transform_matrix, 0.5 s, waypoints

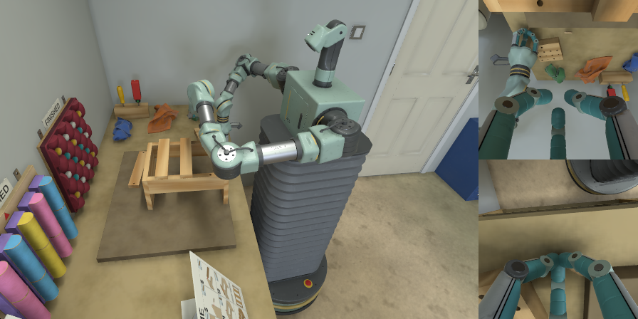R 303 -371 15, 0 1 -100, 63 78 1, 0, tips 0 -6 146, 6 4 146, -7 4 146. L 435 -217 305, -6 -69 -72, 89 29 -35, 18, tips 0 17 146, 15 -8 146, -15 -8 146. Base. Camera 555 828 900, -22 -75 -63, -97 24 6
right matrix: -0.780 0.626 0.002 0.303 0.626 0.780 0.007 -0.371 0.003 0.007 -1.000 0.015; gripper: 0.000; thumb: 0.000 -0.006 0.146; index: 0.006 0.004 0.146; middle: -0.007 0.004 0.146
left matrix: -0.453 0.890 -0.056 0.435 0.659 0.292 -0.693 -0.217 -0.600 -0.351 -0.719 0.305; gripper: 0.018; thumb: 0.000 0.017 0.146; index: 0.015 -0.008 0.146; middle: -0.015 -0.008 0.146
base: 0.000 0.000 0.000

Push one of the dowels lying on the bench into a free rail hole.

right matrix: -0.780 0.626 0.000 0.301 0.626 0.780 0.007 -0.371 0.004 0.006 -1.000 0.023; thumb: 0.000 -0.008 0.145; index: 0.006 0.003 0.145; middle: -0.006 0.004 0.146
left thumb: 0.000 0.018 0.146; index: 0.015 -0.009 0.146; middle: -0.014 -0.008 0.147
